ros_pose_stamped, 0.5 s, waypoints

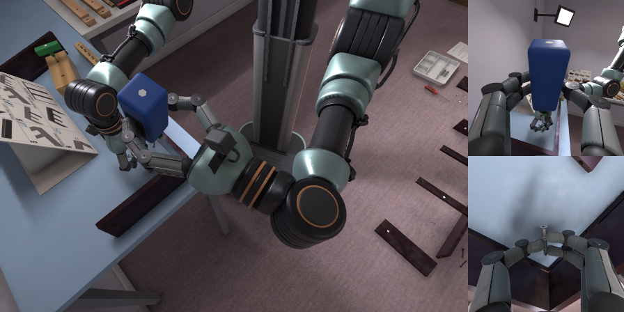R 493 -218 914, 0 0 -100, -96 -27 0, 1, tips 0 -11 129, 12 8 130, -12 8 130. L 543 -6 1255, -15 -97 17, -98 16 7, 35, tips 0 26 145, 12 -26 146, -12 -26 146. Base. Camera 683 196 1513, -43 -25 -87, -41 91 -6
right_pose: {position: {x: 0.4932, y: -0.2178, z: 0.9140}, orientation: {x: -0.798, y: 0.603, z: 0.001, w: 0.001}}
right_gripper: {position: 0.0015}
right_thumb: {thumb_x: 0.0000, thumb_y: -0.0109, thumb_z: 0.1288}
right_index: {index_x: 0.0115, index_y: 0.0078, index_z: 0.1304}
right_middle: {middle_x: -0.0115, middle_y: 0.0076, middle_z: 0.1305}
left_pose: {position: {x: 0.5427, y: -0.0062, z: 1.2545}, orientation: {x: 0.436, y: -0.474, z: 0.479, w: 0.596}}
left_gripper: {position: 0.0350}
left_thumb: {thumb_x: 0.0000, thumb_y: 0.0263, thumb_z: 0.1448}
left_index: {index_x: 0.0115, index_y: -0.0258, index_z: 0.1459}
left_middle: {middle_x: -0.0115, middle_y: -0.0259, middle_z: 0.1461}
base: {forward: 0.0000, left: 0.0000, turn_left: 0.000}

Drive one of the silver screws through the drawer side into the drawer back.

right_pose: {position: {x: 0.4988, y: -0.2109, z: 0.9460}, orientation: {x: -0.880, y: 0.469, z: -0.011, w: 0.076}}
right_gripper: {position: 0.0000}
right_thumb: {thumb_x: 0.0000, thumb_y: -0.0089, thumb_z: 0.1275}
right_index: {index_x: 0.0115, index_y: 0.0052, index_z: 0.1289}
right_middle: {middle_x: -0.0115, middle_y: 0.0050, middle_z: 0.1290}
left_pose: {position: {x: 0.5446, y: -0.0054, z: 1.2625}, orientation: {x: 0.438, y: -0.472, z: 0.481, w: 0.595}}
left_gripper: {position: 0.0201}
left_thumb: {thumb_x: 0.0000, thumb_y: -0.0133, thumb_z: 0.1240}
left_index: {index_x: 0.0115, index_y: 0.0053, index_z: 0.1338}
left_middle: {middle_x: -0.0115, middle_y: 0.0065, middle_z: 0.1329}
base: {forward: 0.0002, left: 0.0004, turn_left: 0.001}
